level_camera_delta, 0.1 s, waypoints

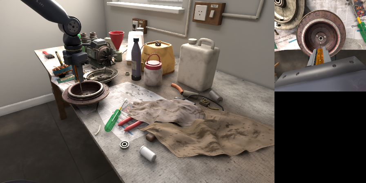R -259 337 717, 0 100 1, 79 0 -62, 19. Base. Camera 461, 0 49 87, 100 0 0

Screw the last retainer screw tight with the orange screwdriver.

R498498500500463500481 B499500500
